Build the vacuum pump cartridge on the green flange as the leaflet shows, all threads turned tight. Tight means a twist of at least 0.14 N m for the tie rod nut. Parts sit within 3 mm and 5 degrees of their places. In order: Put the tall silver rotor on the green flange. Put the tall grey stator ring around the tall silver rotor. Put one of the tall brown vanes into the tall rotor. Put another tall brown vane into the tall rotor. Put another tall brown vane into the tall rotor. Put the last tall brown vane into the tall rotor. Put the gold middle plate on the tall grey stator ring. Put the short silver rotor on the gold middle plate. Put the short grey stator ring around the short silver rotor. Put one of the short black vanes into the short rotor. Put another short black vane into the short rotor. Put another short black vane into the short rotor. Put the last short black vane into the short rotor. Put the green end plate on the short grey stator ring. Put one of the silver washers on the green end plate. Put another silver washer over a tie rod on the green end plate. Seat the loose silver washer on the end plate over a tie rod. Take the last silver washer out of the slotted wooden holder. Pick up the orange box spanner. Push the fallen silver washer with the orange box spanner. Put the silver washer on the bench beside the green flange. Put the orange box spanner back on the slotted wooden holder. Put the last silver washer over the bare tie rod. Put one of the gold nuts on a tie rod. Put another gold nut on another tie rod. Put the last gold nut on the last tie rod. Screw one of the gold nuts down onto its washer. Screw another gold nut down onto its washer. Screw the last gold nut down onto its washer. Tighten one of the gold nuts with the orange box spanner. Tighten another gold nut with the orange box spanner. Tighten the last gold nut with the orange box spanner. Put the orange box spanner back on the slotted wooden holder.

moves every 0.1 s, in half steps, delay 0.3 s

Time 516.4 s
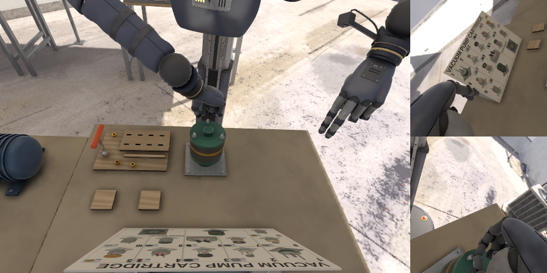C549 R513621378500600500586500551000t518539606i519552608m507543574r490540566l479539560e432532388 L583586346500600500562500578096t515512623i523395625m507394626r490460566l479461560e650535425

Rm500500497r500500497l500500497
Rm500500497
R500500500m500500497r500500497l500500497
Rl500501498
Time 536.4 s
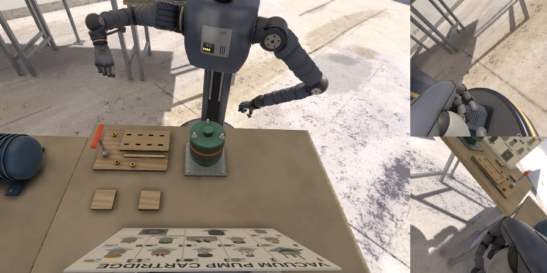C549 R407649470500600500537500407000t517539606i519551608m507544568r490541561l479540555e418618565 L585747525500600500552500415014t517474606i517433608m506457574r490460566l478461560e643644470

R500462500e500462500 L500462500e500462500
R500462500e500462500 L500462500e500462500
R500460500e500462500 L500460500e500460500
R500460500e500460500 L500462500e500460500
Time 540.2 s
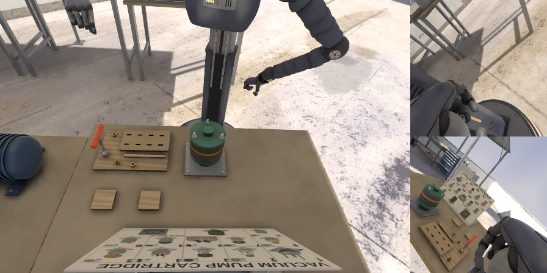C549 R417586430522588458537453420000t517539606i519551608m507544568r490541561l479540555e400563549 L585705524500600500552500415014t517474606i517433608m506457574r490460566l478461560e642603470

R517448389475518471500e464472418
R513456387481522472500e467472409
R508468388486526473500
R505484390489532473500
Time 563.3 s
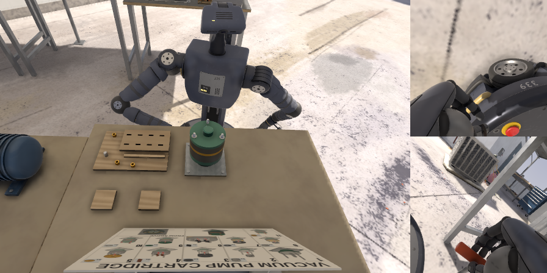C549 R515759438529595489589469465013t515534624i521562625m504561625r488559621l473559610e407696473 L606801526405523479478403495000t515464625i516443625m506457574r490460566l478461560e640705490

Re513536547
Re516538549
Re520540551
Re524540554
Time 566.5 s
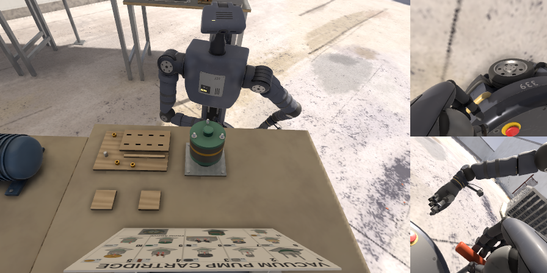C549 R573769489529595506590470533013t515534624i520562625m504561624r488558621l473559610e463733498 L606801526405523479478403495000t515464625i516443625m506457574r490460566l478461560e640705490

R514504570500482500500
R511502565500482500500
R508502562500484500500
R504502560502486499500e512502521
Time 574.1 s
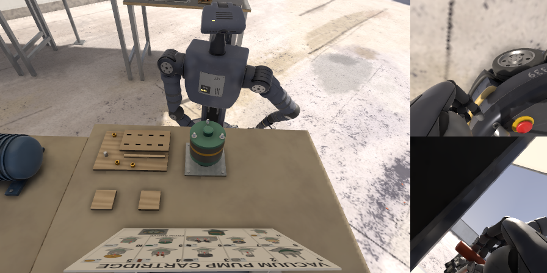C549 R573785519569554548536417542013t516534624i521562625m504561624r488557621l473559610e474734503 L599806531404527492474404498034t510499624i516443625m506457574r490460566l478461560e638707489

L489504502
L491502501
L496502501502500499500
hold
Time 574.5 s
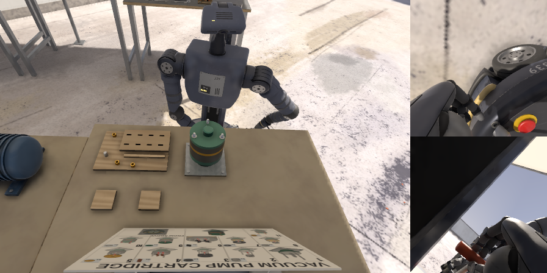C549 R573785519569554548536417542013t516534624i521562625m504561624r488557621l473559610e474734503 L596807531404527494473404499034t510499624i516443625m506457574r490460566l478461560e637708489

hold
Rt499514496
hold
hold
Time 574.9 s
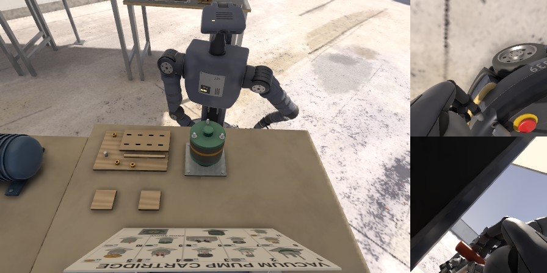C549 R573785519569554548536417542013t515534624i521562625m504561624r488557621l473559610e474734503 L596808531404528494472404498034t510499624i516443625m506457574r490460566l478461560e637708489

R501500502497500499500
R503500505 L499500498
R504500507499500498500
R508500504 L499500498
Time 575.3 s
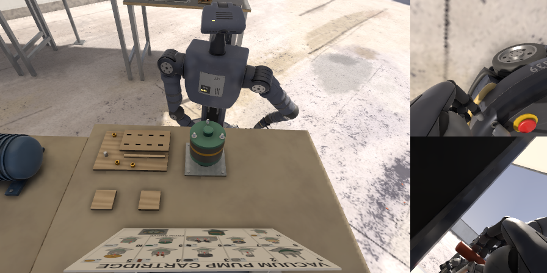C549 R573785519569555548536417543013t515534624i521562625m504561624r488558621l473559610e474734503 L596808531404528494472404498034t510499624i516443625m506457574r490460566l478461560e637708489

R509502506
R509502506
R508500504
R507500503
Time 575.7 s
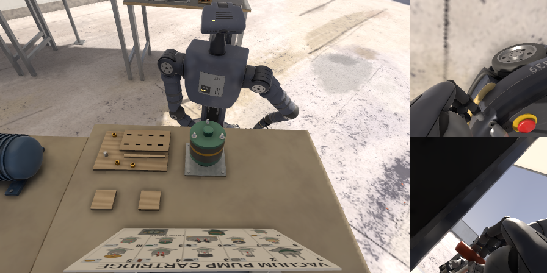C549 R575785520569554547535417543013t515534624i521562625m504561624r488558621l473559610e475734504 L595808531404528494472404498034t510499624i516443625m506457574r490460566l478461560e637708489

R505502504
R505502504
R505502504
R505504504
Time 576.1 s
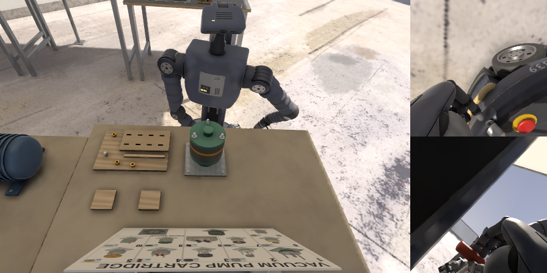C549 R576785521569554548535417543012t515534624i521562626m504561625r488558621l473559610e476734504 L595808531404528494472404498034t510499624i516443625m506457574r490460566l478461560e637708489

hold
R502504503i499489496r500499500
hold
R502504503
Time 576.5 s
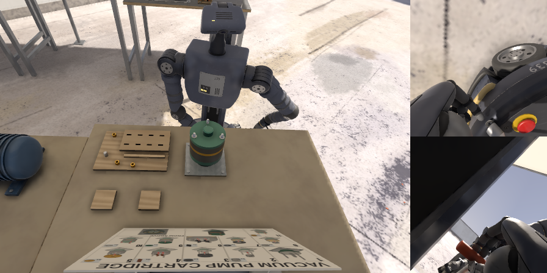C549 R576785521569554548535417543012t515535624i521563626m504562625r487558621l473559610e476734504 L595808531404528494472404498034t510499624i516443625m506457574r490460566l478461560e637708489

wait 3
R500504500
R497504499
R494504499
R494502499
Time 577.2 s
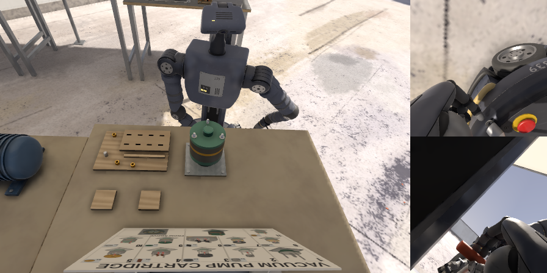C549 R576785521569554547535417543012t515535624i521563625m504562625r487559621l473559610e476734504 L595808531404528494472404498034t510499624i516443625m506457574r490460566l478461560e637708489

R496500498
R496500498
R496498498
hold
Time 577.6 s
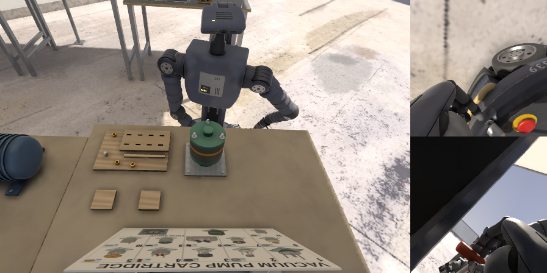C549 R575785521569554547535417543013t514534624i521562625m504562625r487559621l473559610e475734504 L595808531404528494472404498034t510499624i516443625m506457574r490460566l478461560e637708489

R499498498
hold
hold
hold
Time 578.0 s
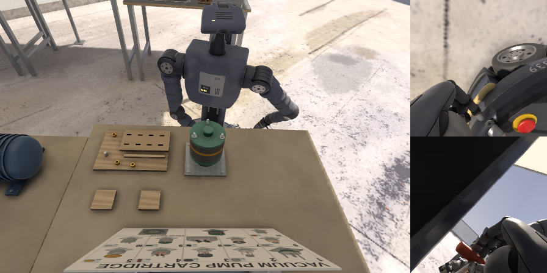C549 R575785520569554547536417543013t514534624i521562625m504561625r487558621l473559610e475734504 L595808531404528494472404498034t510499624i516443625m506457574r490460566l478461560e637708489

hold
R494500499499500496500
R494502499500502493500
R497502499501502494500
R503500501
R507500500
R507500500
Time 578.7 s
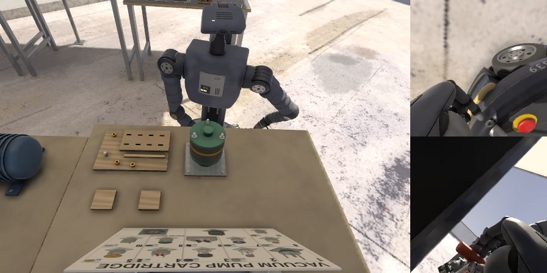C549 R574785520571552547533416543012t514534624i521562625m504561625r487558621l473559610e475734504 L595808531404528494472404498034t510499624i516443625m506457574r490460566l478461560e637708489

R506498501
R504498502
R504498502
R504500502
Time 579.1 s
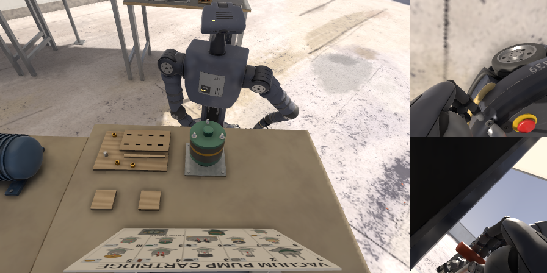C549 R575785520572552547533416543012t514534624i521562625m504561625r487558621l473559610e476734504 L595808531404528494472404498034t510499624i516443625m506457574r490460566l478461560e637708489

R504500502
R504500502
R501500502
hold
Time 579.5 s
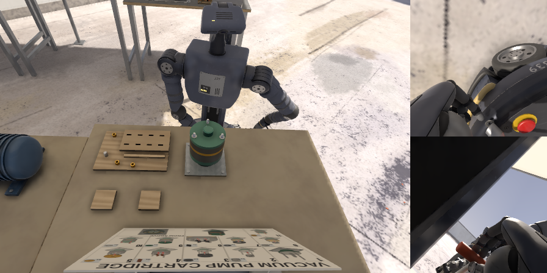C549 R576785521572552547533416543012t514534624i521562625m504561625r487558621l473559610e477733504 L595808531404528494472404498034t510499624i516443625m506457574r490460566l478461560e637708489

hold
hold
hold
hold
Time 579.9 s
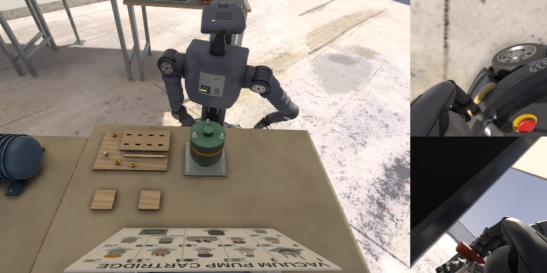C549 R576785521572552547533416543012t514534624i521562625m504561625r487558621l473559610e477733504 L595808531404528494472404498034t510499624i516443625m506457574r490460566l478461560e637708489

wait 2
R500500500500498500500
R502500499t502514495i500491497m501496499
R503500501
hold
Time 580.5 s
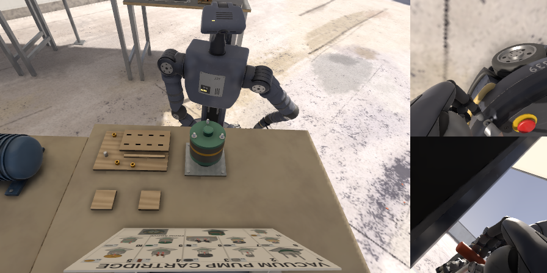C549 R576785521571552547533416543012t514534624i521562625m504561625r487558621l473559610e478733504 L595808531404528494472404498034t510499624i516443625m506457574r490460566l478461560e637708489

R504498502
hold
hold
R501500502
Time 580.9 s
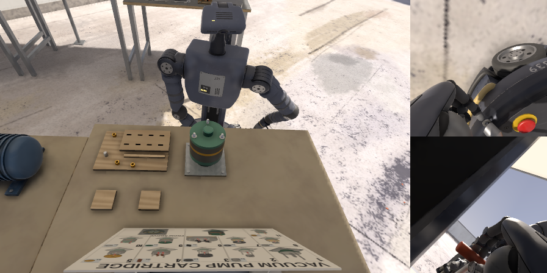C549 R577785521571552548533416543012t515534624i521562625m504561625r487558621l473559610e478733504 L595808531404528494472404498034t510499624i516443625m506457574r490460566l478461560e637708489

hold
hold
hold
hold
hold
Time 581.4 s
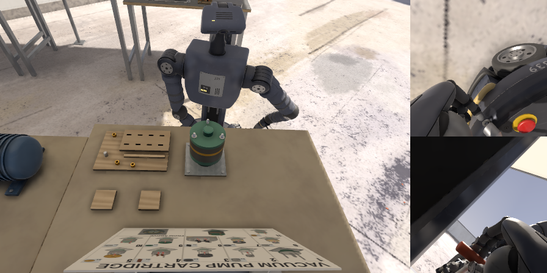C549 R577785521571552548533416543012t515534624i521562625m504561625r487558621l473559610e478733504 L595808531404528494472404498034t510499624i516443625m506457574r490460566l478461560e637708489

L499498498
R499500498
L500498500
R499500498 L500496500
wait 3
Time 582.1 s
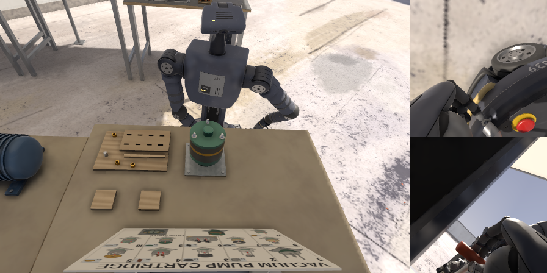C549 R577785521571552548533416543012t515534624i521562625m504561625r487558621l473559610e478733504 L595807531404528494472404498034t510499624i516443625m506457574r490460566l478461560e637708489

hold
hold
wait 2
R500498500
Re497500492
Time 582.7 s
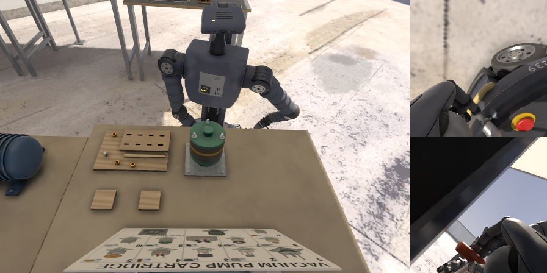C549 R577785521571552548533416543012t515534624i521562625m504561625r487558621l473559610e478733504 L595807531404528494472404498034t510499624i516443625m506457574r490460566l478461560e638708489

hold
R501498502
hold
hold
R503500501
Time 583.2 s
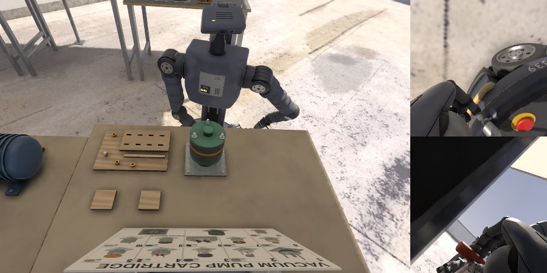C549 R577785521571552548533416543012t515534624i521562625m504561625r487558621l473559610e478733503 L595807531404528494472404498034t510499624i516443625m506457574r490460566l478461560e637708489

hold
hold
hold
hold
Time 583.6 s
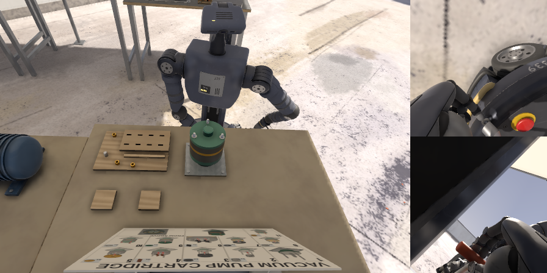C549 R578785521571552548533416543012t515534624i521562625m504561625r487558621l473559610e478733503 L595807531404528494472404498034t510499624i516443625m506457574r490460566l478461560e637708489

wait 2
R500498500
R501498502
hold
R503498501
hold
R503500501
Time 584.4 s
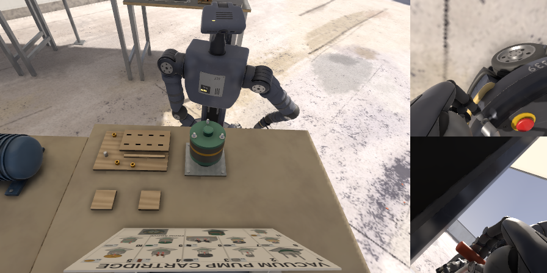C549 R578784521571552548533416543012t515534624i521562625m505561625r487558621l473559610e478733503 L595807531404528494472404498034t510499624i516443625m506457574r490460566l478461560e637708489

hold
hold
hold
hold
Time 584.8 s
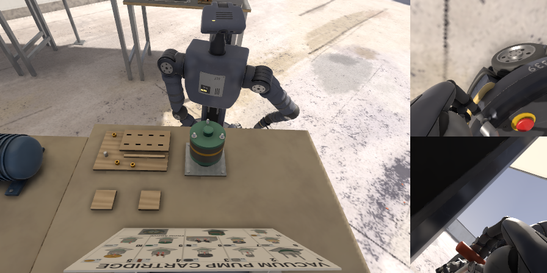C549 R578784521571552548533416543012t515534624i521562625m505561625r487558621l473559610e479733503 L595807531404528494472404498034t510499624i516443625m506457574r490460566l478461560e637708489

hold
R500498500
R500496500
R499494498
R496492498
R495486496
R491482494
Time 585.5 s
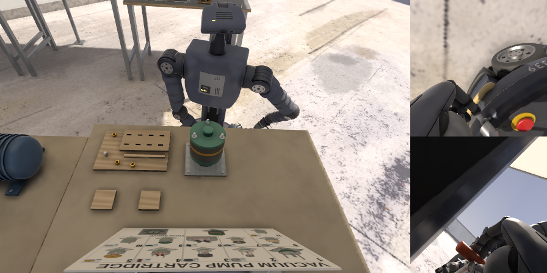C549 R578784521571552548533416543012t515534624i521562625m505561625r487558621l473559610e478733503 L595807531404528494472404498034t510499624i516443625m506457574r490460566l478461560e637708489

R486480490
R484478487
R483480485
R483484485
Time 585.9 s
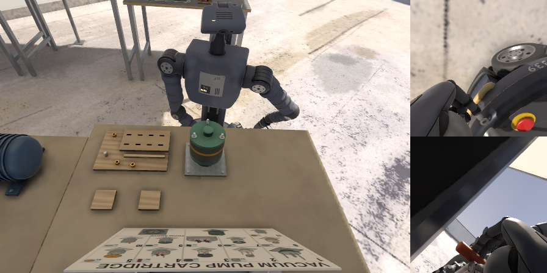C549 R577781520571552548533416543012t515534624i521562625m505561625r487558621l473559610e474734504 L595807531404528494472404498034t510499624i516443625m506457574r490460566l478461560e637708489

R485490488
R490492492
R493496497
Rt502513496i499490497m500495498
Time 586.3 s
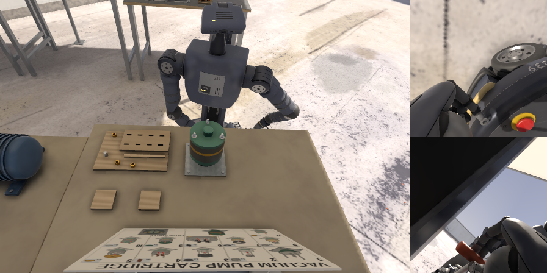C549 R573777517571552547533416543012t515534624i521562625m505561625r487558621l473559610e469734503 L595807531404528494472404498034t510499624i516443625m506457574r490460566l478461560e637708489

hold
hold
hold
L500498500
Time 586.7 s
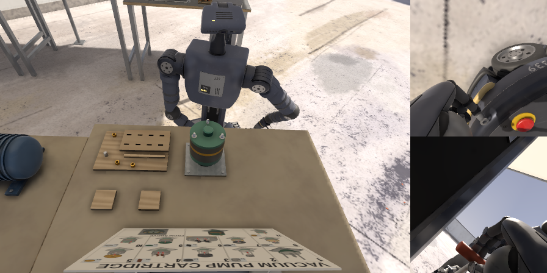C549 R572776517571552548533416543012t515534624i521562625m504561625r487558621l473559610e468734503 L595807531404528494472404498034t510499624i516443625m506457574r490460566l478461560e637708489

hold
L501498502
hold
hold
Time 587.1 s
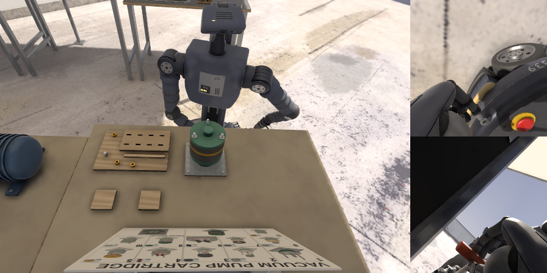C549 R572776517571552548533416543012t515534624i521562625m504561625r487557621l473559610e468734503 L595807531404528494472404498034t510499624i516443625m506457574r490460566l478461560e638707489

R499500498
hold
Lt501490500
Lt501491501
Lt501491501
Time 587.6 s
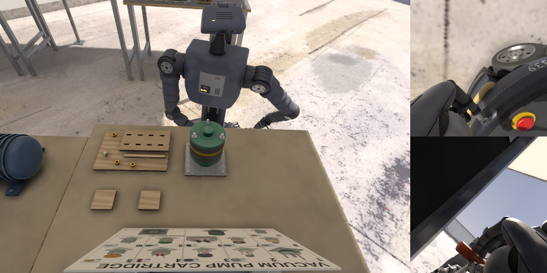C549 R572776516571552548533416543012t515534624i521562625m504561625r487557621l473559610e468734503 L595807531404528494472404498034t510499624i516443625m506457574r490460566l478461560e638707489

Lt501491500
Lt501491500
Lt501492500
Lt501494500
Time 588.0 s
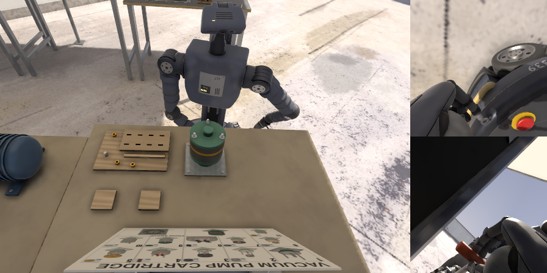C549 R572776516571552548533416543012t515534624i521562625m504561625r487557621l473559610e468734503 L595807531404528494472404498023t512488625i516443625m506457574r490460566l478461560e638707489

Lt501494500
Lt501494500
Lt500495500
Lt500495500
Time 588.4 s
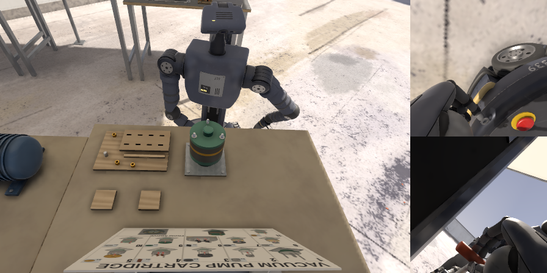C549 R572776516571552548533416543012t515534624i521562625m504561625r487557621l473559610e468734503 L595807531404528494472404498013t513478624i516443625m506457574r490460566l478461560e638707489

Lt501495500
Lt501495500
Lt501496500
Lt501492499
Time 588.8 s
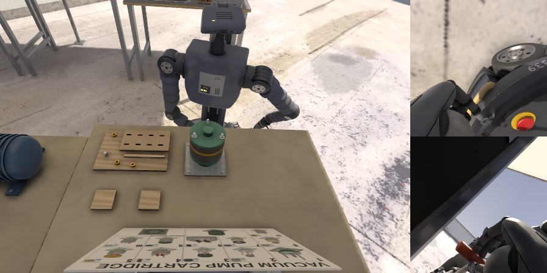C549 R572776516571552548533416543012t515534624i521562625m504561625r487557621l473559610e468734503 L595807531404528494472404498007t514472624i516443625m506457574r490460566l478461560e638707489

Lt501492498
Lt501492498
Lt501493498
Lt501495499
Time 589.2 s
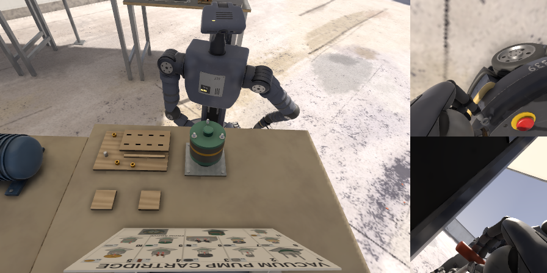C549 R572776516571552548533416543012t515534624i521562625m504561625r487557621l473559610e468734503 L595807531404528494472404498000t515463623i516443625m506457574r490460566l478461560e638707489

Lt501495499
Rt500513496i500491497m500497498 Lt501495499
hold
Lt500496500
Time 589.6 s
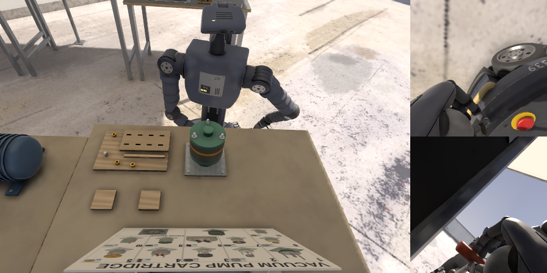C549 R572776516571552548533416543012t515534624i521562625m504561625r487557621l473559610e468734503 L595807531404528494472404498000t516458622i516443625m506457574r490460566l478461560e638707489

Lt500496499
hold
Lt500495499
R501498497
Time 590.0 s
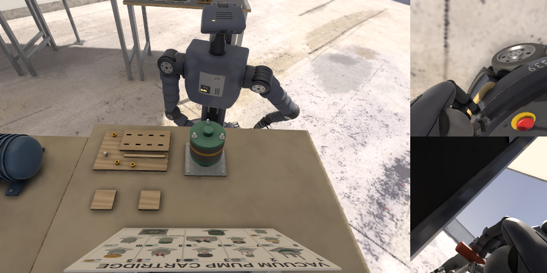C549 R572776516571552548533416543012t515534624i521561625m504561624r487558621l473559610e468734503 L595807531404528494472404498000t516455622i516441626m506457574r490460566l478461560e638707489

R495496486501500502500 L500498500t500495499
R491494472501500504500 L500496500
R488492465499502506500 L500494500
R487490460499504506500 L502494499
